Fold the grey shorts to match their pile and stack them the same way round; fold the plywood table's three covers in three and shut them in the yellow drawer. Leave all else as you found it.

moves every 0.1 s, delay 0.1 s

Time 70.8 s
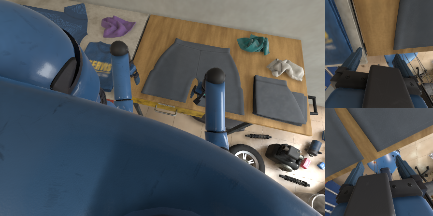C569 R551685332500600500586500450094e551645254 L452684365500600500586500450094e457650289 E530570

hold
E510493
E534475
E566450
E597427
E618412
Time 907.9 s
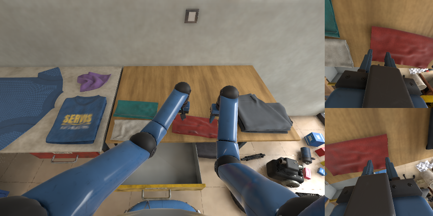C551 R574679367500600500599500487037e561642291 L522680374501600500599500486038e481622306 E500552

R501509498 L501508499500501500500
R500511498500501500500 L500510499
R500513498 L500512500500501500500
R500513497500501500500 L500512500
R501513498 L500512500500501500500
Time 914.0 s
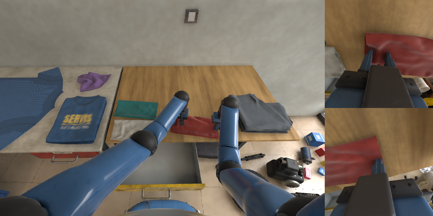C551 R580693365500600501599500484000e562645287 L523693374501600500599499484037e481621307 E500552

hold
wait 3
L498500499
R500500499499499500500 L497500498
R498500497 L497501496500499500500
R497501496500499500500 L497501493500498500500
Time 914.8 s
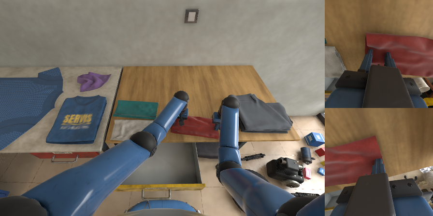C551 R580693364500600500599500485000e562645287 L522693373501600500599499484037e481623305 E500552

R496501495500498500500 L496500491500498500500
R495500494500497500500 L495501490500498500500
R495500494500497500500 L495501489500497500500
R494501494500497500500 L494501488499497500500
R494501494500497500500 L494501487499497500500
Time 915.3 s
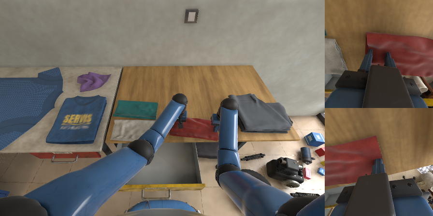C551 R577693362500600500599500489000e560647284 L520693368501600500599499489037e477630300 E500552

R494500493500497500500 L494501486500497500500
R494500492500497500500 L494501486500497500500
R493501492500497500500 L493501486499497500500
R494501493500497500500 L494501486499497500500
R494501494499497500500 L494501487500497500500
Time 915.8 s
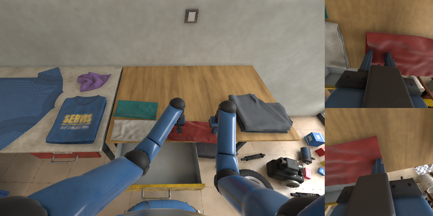C551 R574693358500600501600500495000e559649280 L516693361501600500600499494037e473637293 E500552

R494501495499498500500 L495501488500497500500
R495501495500498500500 L496501489
R496501495500498500500 L496501490500498500500
R497500496500498500500 L497501492
R498501497 L498501495499499500500
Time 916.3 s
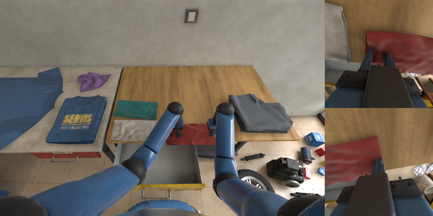C551 R571693355500600500600500499000e558649278 L514693356501600501600499499037e471641288 E500552

R498501498 L499501497499499500500
L499501498
L500500499
R500498500 L500498499501500500500
R500495499502500500500 L500496499502500500500
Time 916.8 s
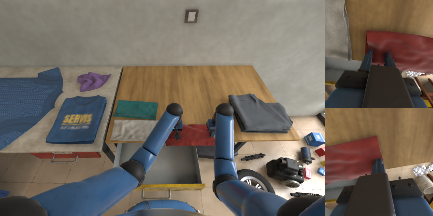C551 R571693354500600500600500500000e557650277 L513693354500600500600500500037e470642286 E500552

R500491499504500500500 L500492499503500500500
R500489499505500500500 L500488499505500500503
R500487499506500500500 L500487499506500500500
R500487498506500500514 L500487498506500500500
R500488498507500500500 L500488497507500500500
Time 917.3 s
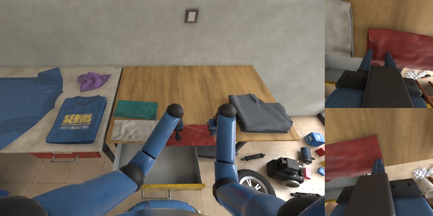C551 R570688354500600509600500500000e557651272 L513688353500600509600500500040e469644282 E500552

R500488497509500500527 L500488497509500500500
R500487496510500500500 L500487497511500500500
R500487495511500500535 L500487496511500500500
R500490496509500500500 L500490496509500500500
R500494498506500500500 L500494497506499500500
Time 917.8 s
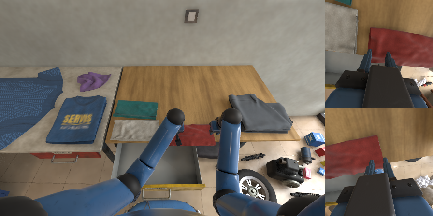C551 R570681352500597525600500500034e556653264 L513682352501597525600500500040e467647275 E500552

R500497500503500500500 L500497499503500500500
hold
hold
R500500499
L500500499
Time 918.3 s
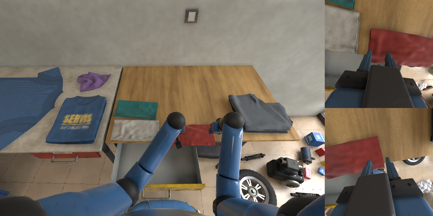C551 R570680351500595531600500500040e555654261 L513680351501595531600499500040e466648273 E500552

B495495500
B488488500
B481480500
R503499497501500501500 B475475500
B471471501
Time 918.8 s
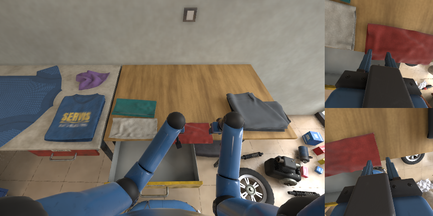C551 R571680350501595530600499500040e557654259 L513680350501595530600499500040e467648272 E500552

B470471501
B472472500
B477477500
B484483501
B491491500
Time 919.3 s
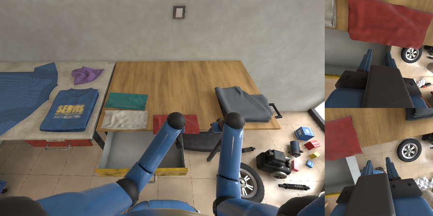C551 R570680351500595531600500500040e555654261 L512680351500595531600500500040e465649274 E500552

hold
hold
hold
hold
hold
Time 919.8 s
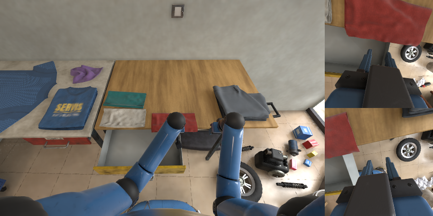C551 R571680351500595531600500500040e556654260 L513680351501595531600499500040e466648272 E500552

hold
hold
hold
hold
R499500500500499499500 L499500500500501501500
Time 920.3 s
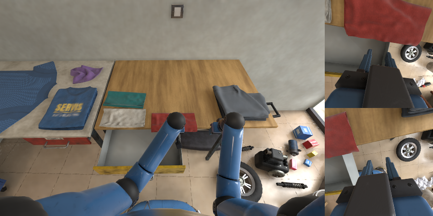C551 R570680351500595531600500500040e555654260 L513680351501595531600499500040e466648273 E500552

R499500499501498499500 L499500499501502502500
R498500499502497498500 L498500499502503502500
R496500499502496496500 L497500499502504503500
R494500499503495495500 L495500500503505505500
R493501499504493494503 L495501500504506506500
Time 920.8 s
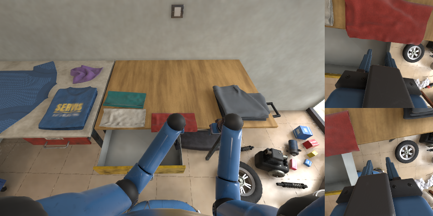C551 R569680351502594533600496504040e555654259 L512680351499594533600503495040e465649272 E500552

R492501499504492493500 L494501499505508507500
R492500499505492492500 L494500499505509508503
R492501499505491492500 L493501499505509509500
R491501499505490491500 L492501499505510509500
R490502499506489490500 L492502499506511509500
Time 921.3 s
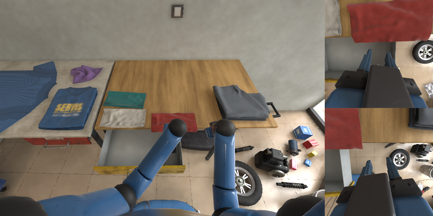C551 R565680350509590542597482518043e553655251 L508681350491590542596518481040e464650268 E500552

R490502499506489490500 L492502499506511509500
R490501499506489491500 L492501499506510510500
R490502499506489491500 L492502499506511510500
R491502500506489490500 L492502500506511510500
R491502500506489490500 L492502500506511510500
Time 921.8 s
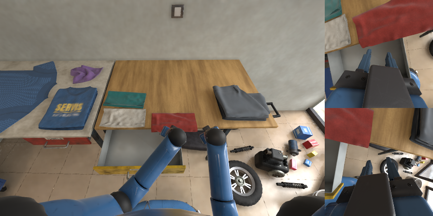C551 R559682350516582555584459536043e553655240 L503682350485582555584541463043e459653261 E500552

R491502500506489491500 L492502500506511509500
R491502500506489491503 L493502501506510509500
R493502501505490491500 L494502501506509509500
R493502501505491492500 L494502501505509508500
R494502501505491493500 L494502501505509507500
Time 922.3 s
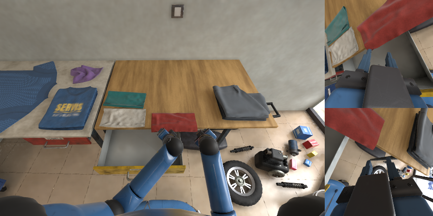C551 R555683350517573566568443546043e554654233 L500683350483573566568557454043e455654256 E500552

R494503501505491493500 L494503501505509508500
R494503502505491492500 L495503501505509508500
R494504502505491491500 L494503502505509508500
R494504502505490491500 L493504502505510509500
R494504502505490492500 L494505502506510509500
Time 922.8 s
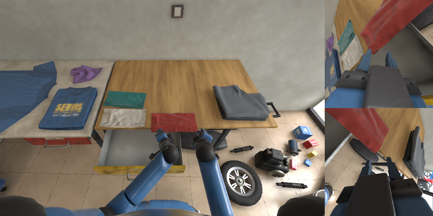C551 R551685351516564575549429550046e555653228 L497684351485564575549571450043e449655251 E500552

R494505502506490491500 L494505502506510509500
R494505502506490491500 L494505501505510509500
R494505501505490492500 L494505502505510508500
R495504501505490492500 L494505502506509508500
R495504502505491492500 L494504502506509508500
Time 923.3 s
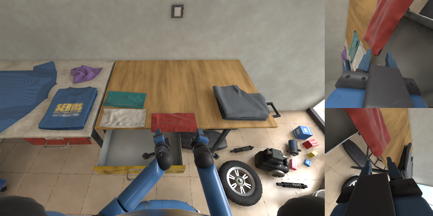C551 R548687352510553584526417550046e556653224 L493687352490554584526583450043e444655245 E500552

R495504502505492493500 L495504501504509507500
R496504501504492493500 L496504501504507506500
R497504501504493494500 L495504501504506506500
R497503501503495495500 L496503501503506505500
R497502501502496496500 L498502501502505504500
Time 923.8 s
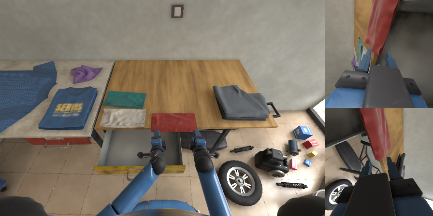C551 R546690353502544590505410544046e556652222 L490690353498545589506589456043e440655240 E500552

R498502501502497497500 L498502501502503503500
R499501501501498499500
L499500500501501501500
R500499500500499500500
L500500500500500500500
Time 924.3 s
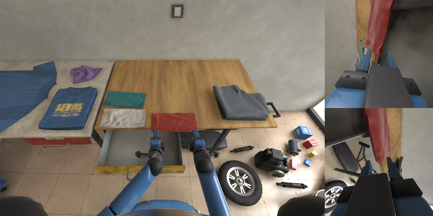C551 R545691354500542591500409542046e556652222 L489691354500542591500591458043e439655239 E500552

hold
hold
hold
R500502501 L500501501
R500504503 L500503503
R500506506 L500506504
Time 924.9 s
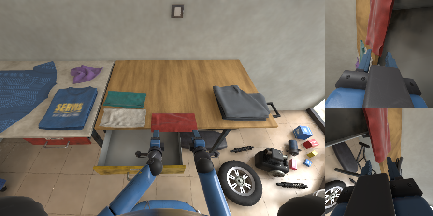C551 R545691354500542591500409542046e556652223 L489691354500542591500591458043e439655239 E500552

R500507508 L500507505
R500506508 L500507507
R500505508 L500505508
R500503509 L500503507
R500502509 L500502508
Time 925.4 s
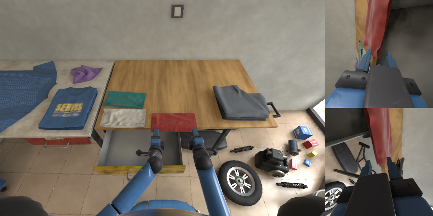C551 R545694358500542591500409542046e555653228 L489694358500542591500591458043e442655242 E500552

R500501510 L500501509
R500501511 L500500510
R500500511 L499500511
R500500510 L500501511
R500501509 L501500510
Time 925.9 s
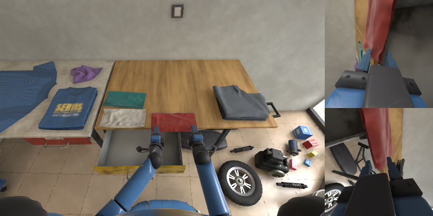C551 R545695364500542591500409542046e554654233 L489695363500542591500591458043e444655245 E500552

R500500508 L500500508
R500500505 L499500505
R500500503500500500491 L500499504500500500493
R500499502
R500498501500500500482 L500499500500500500485
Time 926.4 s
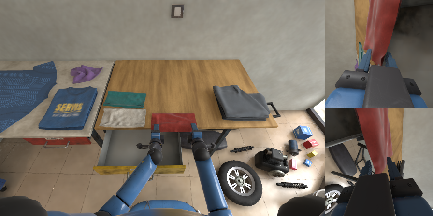C551 R545695368500542591500409542046e553655237 L489695367500542591500591458043e446655248 E500552

R500497500 L500498499
R500497500500500500484 L500497500500500500485
R500497500 L500497500
R500497500500500500490 L500497500500500500490
R500498499500500500490 L500498500500500500490
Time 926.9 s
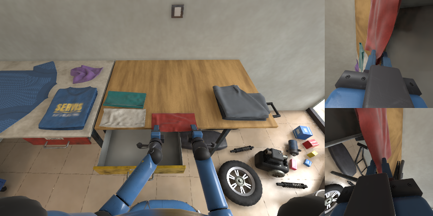C551 R545694368500542591500409542014e553655236 L489694367500542591500591458013e446655248 E500552

R500498500500500500494 L500498500500500500494
R500499501500500500495 L500498500500500500494
R500499500 L500499500
R500499500
hold
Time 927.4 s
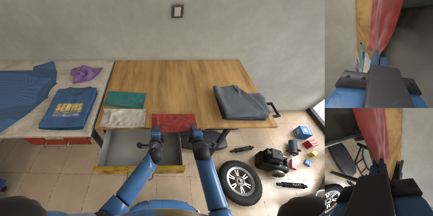C551 R545693368500543591500409543007e553655236 L489693367500542591500591458006e446655248 E500552

hold
hold
hold
hold
hold
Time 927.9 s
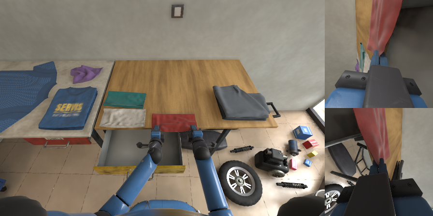C551 R545693368500543591500409543007e553655236 L489693367500542591500591458006e446655248 E500552

hold
hold
hold
R500498500 L500498500499500500500
R500495500499500500500 L500495500498500500500
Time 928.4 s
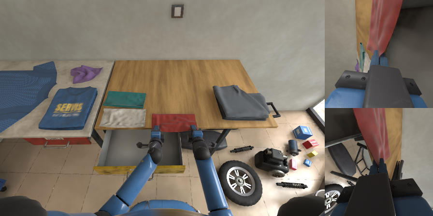C551 R545693368500543591500409543007e553655236 L489693367500542591500591458006e446655248 E500552

R500492500497500500500 L500491500497500500500
R500489500496500500500 L500488500496500500500
R500486500495500500500 L499486500495500500500
R500484500494500500500 L499485500494500500500
R500483500493500500500 L500484500494500500500
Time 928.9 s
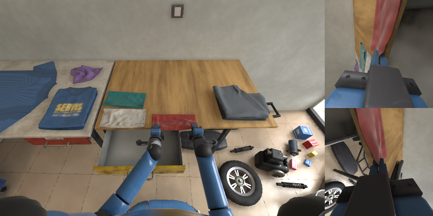C551 R545687368500549587500413549007e553655237 L489687367500549587500587451006e446655249 E500552

R500484499493500500500 L501484500494500500500
R500485499494500499500 L500484500494500500500
R500485500494500500500 L500485500494500500500
R499485500494500500500 L500485499494500500500
R498485500494500500500 L498485499494500500500
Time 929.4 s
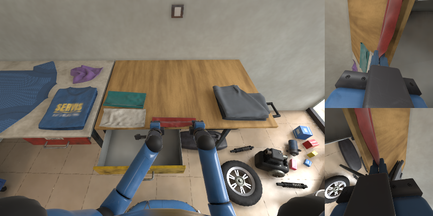C551 R545678368500559581500419559007e553655242 L489679367500559581500581441006e448655252 E500552

R497485499495500500500 L497485499495500500500
R497485498495500500500 L496485499495500500500
R496485498494500500500 L496485498494500500500
R494485498494500500500 L495485498494500500500
R493487497494500500500 L494487498494499500500
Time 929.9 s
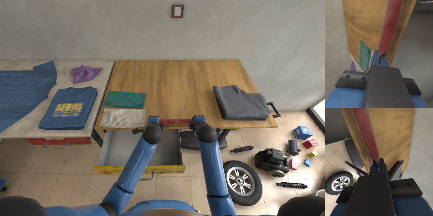C551 R543671367500566575500425566007e552655247 L488671366500567574500574433006e450655255 E500552

R493489497494500500500 L493490497494499500500
R493492497495500500500 L493492497495500500500
R493494497495500500500 L492494497496501500500
R491498497495500500500 L491497497496500500500
R489499497496500500500 L490500497496500500500
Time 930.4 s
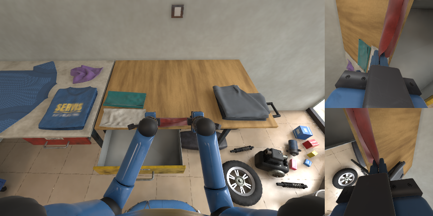C551 R539666365500574567500433574007e551655253 L484666364501574567500567426006e451654259 E500552

R487500496496500500500 L487500496496500501500
R485501495496500500500 L484500496497500501500
R483501495497500500500 L482500496497500500500
R481500495497500500500 L481500495497500500500
R479500496497500500500 L480500496497499500500
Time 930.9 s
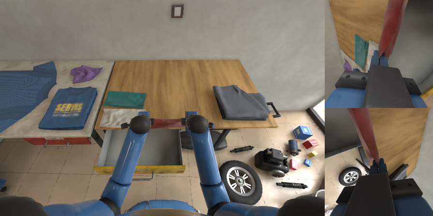C551 R532666363500578562500438578007e550655257 L476666362500578562500562422006e450654259 E500552

R480500496497500500500 L479501496497499500500
R480500495497500501500 L479501496497500500500
R480500495497500501500 L481500496498500500500
R481501496497500500500 L482500496498500500500
R482501496 L482501496497500500500
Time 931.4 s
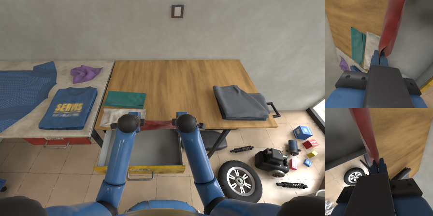C551 R520666360500582558500442582007e547654260 L465666360500582558500558418006e447654257 E500552

R483502496498500500500 L483502497497500500500
R484503496497500500500 L483503497498500501500
R484504497497500500500 L484505497498500501500
R484506497 L483506497498500500500
R483508496498499500500 L483508497498500500500
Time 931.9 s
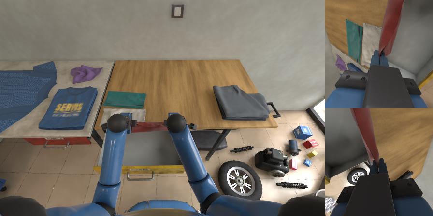C551 R510668358500584554500446584007e543653263 L454668358500584554500554416006e446655256 E500552

R484509496498499500500 L484509496
R486510497498500501500 L486510497498499500500
R488510497498500501500 L488510498
R490510498498500500500 L490510498499500500500
R492510499 L492510498499500500500
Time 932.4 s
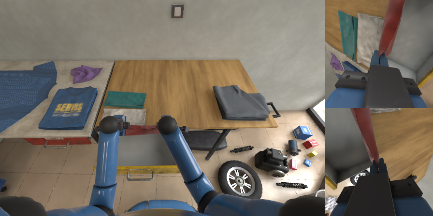C551 R502674356500586551500449586007e541653264 L446674356500586551500551414006e445655253 E500552

R494511498499500500500 L495511499499500500500
R496513498 L496513499499500501500
R498515499498500500500 L497515499499500501500
R498516499 L497516499498500500500
R498517499 L498517499
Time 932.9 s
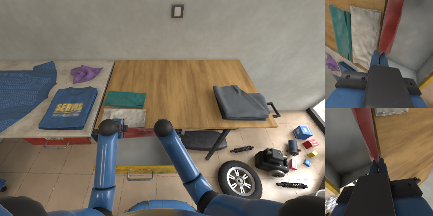C551 R499681356500587548500452587007e541653263 L444681356500587549500549413006e445655252 E500552

R498517499499500500500 L498516500
R498515499 L498515500499500500500
R498513500499500501500 L498513499
R499509500 L499509499
R500505500 L500506499
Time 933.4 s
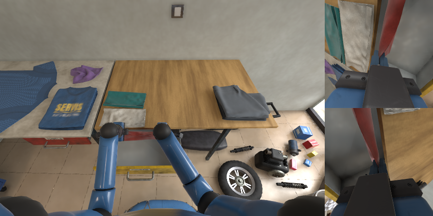C551 R498689356500588547500453588007e541653263 L443689356500588547500547412006e445655250 E500552

R500503499 L500502500
hold
hold
hold
hold
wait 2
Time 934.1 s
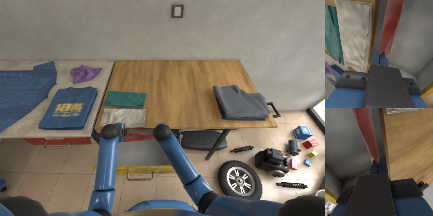C551 R498691355500588547500453588007e542653262 L443691356500588547500547412006e445655250 E500552

hold
hold
hold
hold
hold
hold
